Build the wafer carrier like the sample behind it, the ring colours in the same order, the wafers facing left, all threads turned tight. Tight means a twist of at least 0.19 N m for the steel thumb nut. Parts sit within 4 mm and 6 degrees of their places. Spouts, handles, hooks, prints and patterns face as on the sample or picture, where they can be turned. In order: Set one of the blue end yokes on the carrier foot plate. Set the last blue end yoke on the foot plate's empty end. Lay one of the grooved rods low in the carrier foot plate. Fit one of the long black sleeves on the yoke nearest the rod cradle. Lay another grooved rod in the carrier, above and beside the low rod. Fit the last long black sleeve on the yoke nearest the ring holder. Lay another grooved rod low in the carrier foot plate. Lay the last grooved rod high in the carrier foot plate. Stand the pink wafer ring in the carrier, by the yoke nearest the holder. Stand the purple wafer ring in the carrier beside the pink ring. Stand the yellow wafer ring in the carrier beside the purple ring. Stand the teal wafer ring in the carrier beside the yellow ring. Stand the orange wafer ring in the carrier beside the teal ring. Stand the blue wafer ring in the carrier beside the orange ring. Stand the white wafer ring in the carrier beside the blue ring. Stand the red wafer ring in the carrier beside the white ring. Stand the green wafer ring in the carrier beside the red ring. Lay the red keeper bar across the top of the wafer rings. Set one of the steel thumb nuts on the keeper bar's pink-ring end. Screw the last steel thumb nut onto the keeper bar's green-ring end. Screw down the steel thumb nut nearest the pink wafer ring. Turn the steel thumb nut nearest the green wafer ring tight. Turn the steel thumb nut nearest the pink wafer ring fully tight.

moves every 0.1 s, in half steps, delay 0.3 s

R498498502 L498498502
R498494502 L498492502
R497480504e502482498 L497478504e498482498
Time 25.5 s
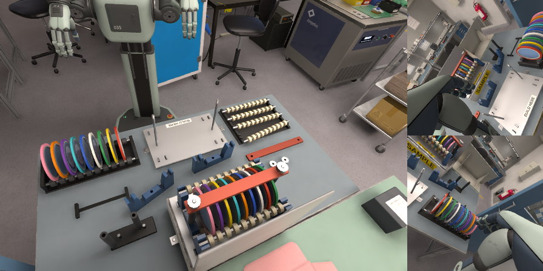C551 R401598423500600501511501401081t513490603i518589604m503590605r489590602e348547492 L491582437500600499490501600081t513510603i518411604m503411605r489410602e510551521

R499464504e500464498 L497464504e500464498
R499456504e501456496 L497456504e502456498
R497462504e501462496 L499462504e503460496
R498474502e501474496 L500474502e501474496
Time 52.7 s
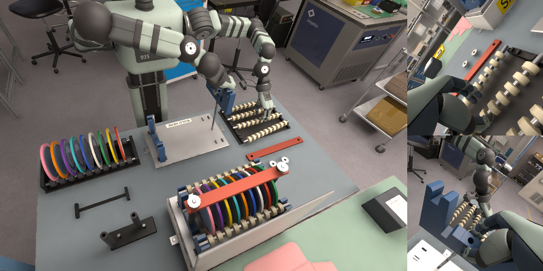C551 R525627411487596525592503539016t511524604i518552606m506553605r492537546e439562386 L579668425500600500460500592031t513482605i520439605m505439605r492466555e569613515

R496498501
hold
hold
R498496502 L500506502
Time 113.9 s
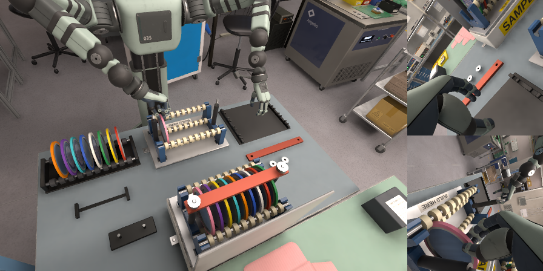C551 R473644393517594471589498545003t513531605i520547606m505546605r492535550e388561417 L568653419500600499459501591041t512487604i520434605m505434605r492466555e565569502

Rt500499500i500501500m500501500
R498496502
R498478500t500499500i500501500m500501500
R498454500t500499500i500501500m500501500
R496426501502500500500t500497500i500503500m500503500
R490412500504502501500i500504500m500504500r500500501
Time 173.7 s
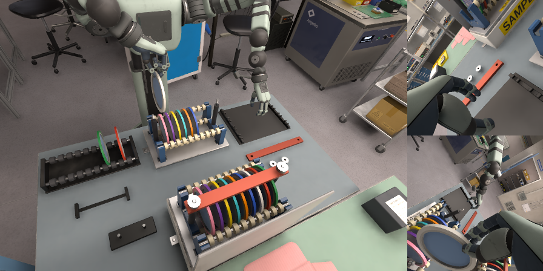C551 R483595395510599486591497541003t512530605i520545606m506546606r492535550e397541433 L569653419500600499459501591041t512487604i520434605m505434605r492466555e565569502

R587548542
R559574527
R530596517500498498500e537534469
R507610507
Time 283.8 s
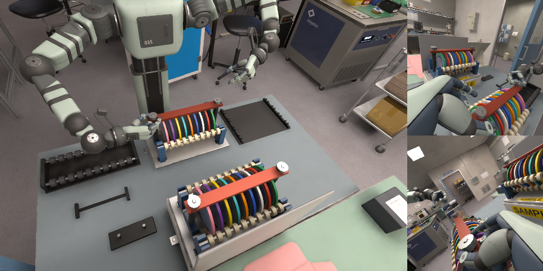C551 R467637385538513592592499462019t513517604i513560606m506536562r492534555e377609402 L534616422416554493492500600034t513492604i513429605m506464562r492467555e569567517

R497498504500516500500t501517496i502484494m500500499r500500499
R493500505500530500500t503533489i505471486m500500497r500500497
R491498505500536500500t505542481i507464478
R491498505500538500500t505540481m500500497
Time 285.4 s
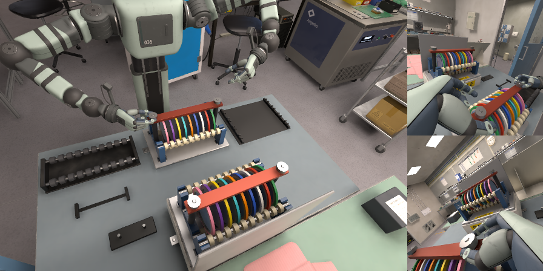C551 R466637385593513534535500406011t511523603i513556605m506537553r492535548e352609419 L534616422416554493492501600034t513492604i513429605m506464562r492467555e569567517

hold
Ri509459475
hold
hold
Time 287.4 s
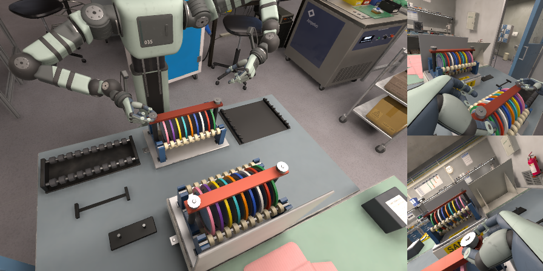C551 R466637386598513488488500401010t511525602i513558606m506538553r492536547e358619417 L534616422416554493492501600034t513492604i513429605m506464562r492467555e569567517

hold
hold
Rt504516495i503476491
Rt499500500i500499500
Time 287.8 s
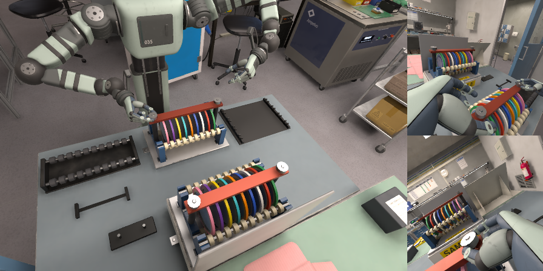C551 R466637386598513482482500402010t511526602i513559606m506538553r492536547e360622416 L534616422416554493492501600034t513492604i513429605m506464562r492467555e569567517

R497500493498506500500t500499500i500501500
R499500494498504500500
Rt501500500i501501499
R505498495498496500500i500501500
R507496493498474500500t500498500i500505500
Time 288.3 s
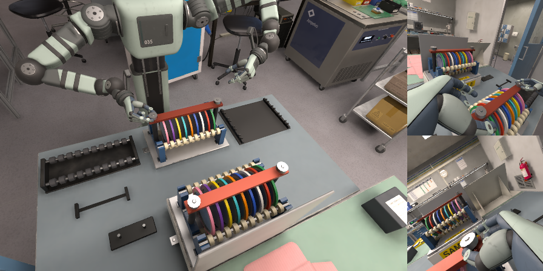C551 R465637386597513481481500402014t511522602i512560607m506538553r492536547e360622416 L534616422416554493492501600034t513492604i513429605m506464562r492467555e569567517

R505494491498452500500t501492502i500507500m500499504r500499504
R504498490500436500500t502490503i500504499m500500505
R505500491500426500500t503491502m499500506r500499505
R504500490502418502500t502498501i500499499m499500505r500499504
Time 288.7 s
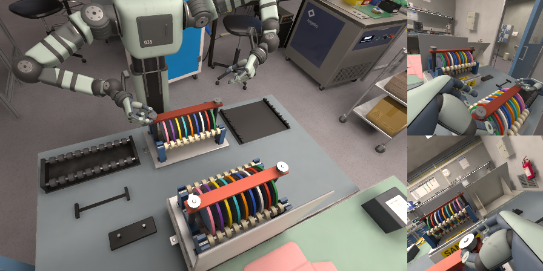C551 R466636385599513493493499400019t510519602i513563606m506537553r492536547e354614418 L534616422416554493492501600034t513492604i513429605m506464562r492467555e569567517

R503498492502416502500t501502500m500499504r500499504
R503498492500418502500t500503500
R507500493500418500500
R509502495500418500500m500500501
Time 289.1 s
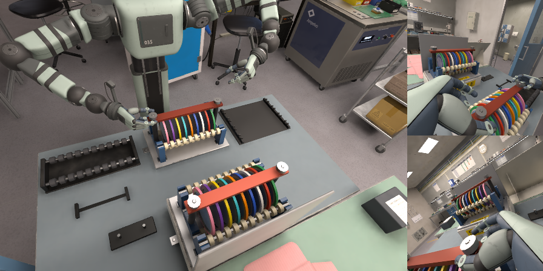C551 R467636385584513552552499415027t513512604i513565605m505537561r492534554e356608416 L534616422416554493492500600034t513492604i513429605m506464562r492467555e569567517

R510502500500418500500
R508498501500436500500
R502496502500468500500
hold
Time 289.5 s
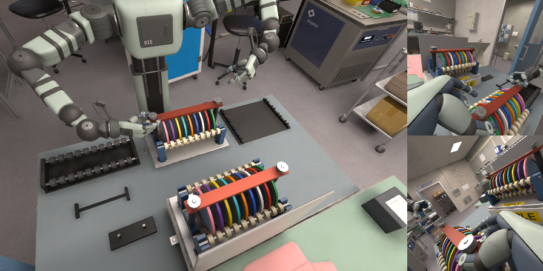C551 R467637384547514587588499452025t513513604i513565605m505536562r492534555e376609402 L534616422416554493492500600034t513492604i513429605m506464562r492467555e569567517

hold
hold
hold
Rt500502500i500499500
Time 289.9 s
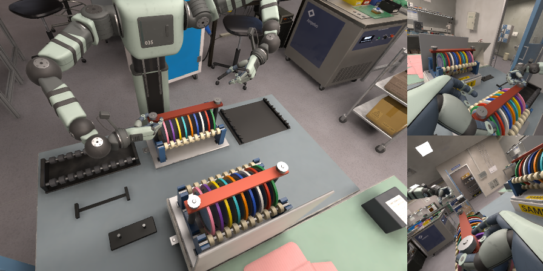C551 R467637385527514595596500472025t513513604i513565605m505536562r492534555e383609400 L534616422416554493492501600034t513492604i513429605m506464562r492467555e569567518

R500500502t500505500i500496500
R497500504
R497500504498502500500t500504500i500496500
Rt500499500i500496500
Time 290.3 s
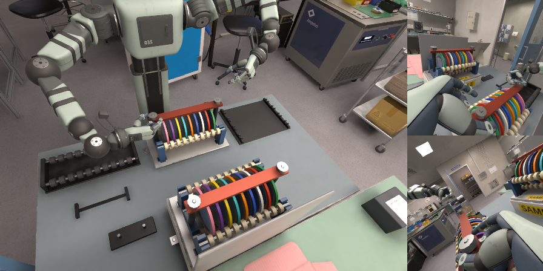C551 R467637384528514595596500472024t513514604i513565605m505536562r492534555e383609400 L534616422416554493492500600034t513492604i513429605m506464562r492467555e569567517

R498498502500502500500i500496500
Ri500496500
R500500502500504500500i500496500
R497498504500516500500t500501500i500501500
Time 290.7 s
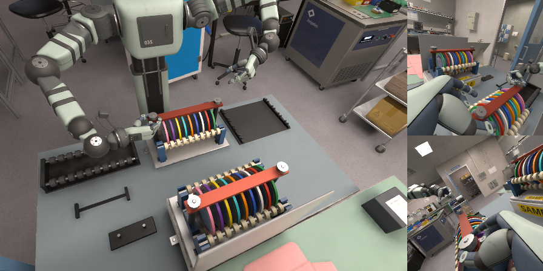C551 R467637385528514595596499471019t513516604i513559605m505536562r492534555e383608400 L534616422416554493492501600034t513492604i513429605m506464562r492467555e569567517

R493498505500528500500t501513498i501490497m500500499r500500499
R491498505500534500500t503530491i504475490m500500498r500500498
R493498505500536500500t505540481i507464479m500500497r500500497
R493498503500536500500m500500497
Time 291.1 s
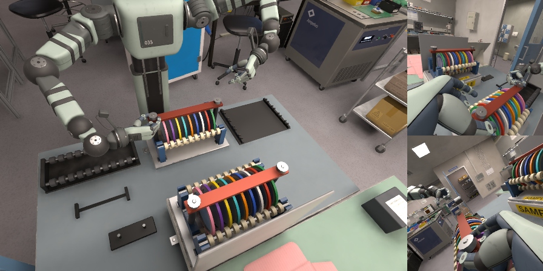C551 R467637384536514592593500464018t513516604i513557605m505536562r492534555e377608402 L534616422416554493492500600034t513492604i513429605m506464562r492467555e569567517

R493498503500534500500t505538481i508463478m500500497r500500498
R495498503500536500500t505537482m500500497r500500498
R495498503500536500500r500500498
R498500502498536500500t506535483i508461476m500500497r500500498
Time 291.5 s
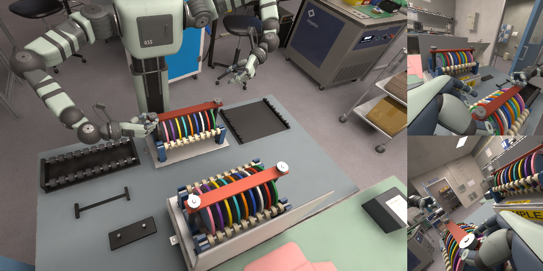C551 R466637385558514580581500441011t512522603i513555605m505536559r492534552e366608408 L534616422416554493492501600034t513492604i513429605m506464562r492467555e569567517

R500500502498538500500
R500500502500540500500t506533484i508460476m500500498r500501498
R500500500500538500500
R502500498498526500500t506531486m500501498
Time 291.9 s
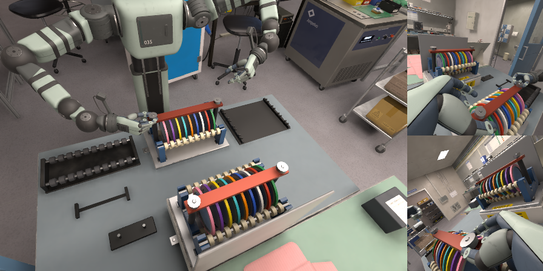C551 R466637386578514561562500422010t511524603i513558606m506536555r492534550e358608414 L534616422416554493492501600034t513492604i513429605m506464562r492467555e569567517

hold
R503500494t507530487r500501499
hold
R505500497500508498500
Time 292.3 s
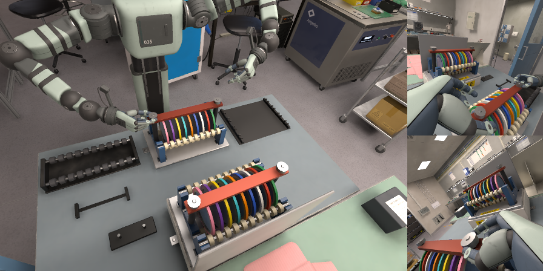C551 R466637386586514549550500413010t511526602i513559606m506537553r492535548e355608417 L534616422416554493492501600034t513492604i513429605m506464562r492467555e569567517

R503500496500520498500
R502500498500530500500
R504500501498536500500i508457473r499501499
R509500507498536500500t507534484i508461475
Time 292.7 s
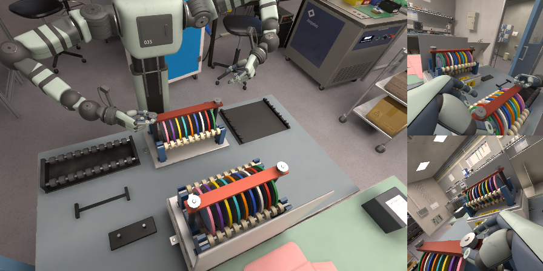C551 R466637386587513548548500412011t511525602i513559606m506537553r492536547e354608417 L534616422416554493492501600034t513492604i513429605m506464562r492467555e569567517

R511500508500536500500
R511500508500532500500
R513500506500522500500
Rt508532485
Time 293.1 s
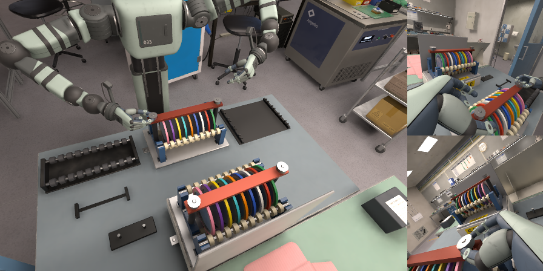C551 R465637385596513523524500403010t511524602i513555605m506537553r491536546e352609420 L533616422416554493493500600034t513492604i513429605m506464562r492467555e569567517

hold
hold
Rt504517495i503478491
Rt499500500i499500500
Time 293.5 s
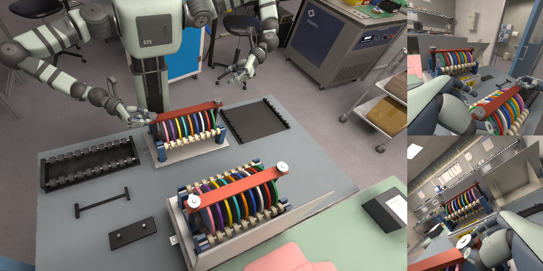C551 R464637385598513515515501401009t511525602i513555605m506537553r491537546e352609420 L533616422416554493492501600034t513492604i513429605m506464562r492467555e569567517

Ri501501500
Rt501500500
R514502502t501500500i501500500
Ri500501500
Rt501496501i500505500
